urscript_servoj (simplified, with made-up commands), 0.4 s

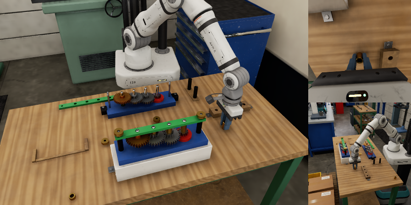R joints -32 42 90 0 47 113, 566 314 22, 0 0 -100, -99 -16 0, 19. Torso joints 479. Base. Camera 1248 -50 724, -77 9 -63, 12 99 -1
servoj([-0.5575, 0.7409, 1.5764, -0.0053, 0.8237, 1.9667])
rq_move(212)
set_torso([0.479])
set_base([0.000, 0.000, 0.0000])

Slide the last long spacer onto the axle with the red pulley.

servoj([-0.5562, 0.7135, 1.5872, -0.0051, 0.8400, 1.9651])
rq_move(254)
set_base([0.000, 0.000, 0.0003])
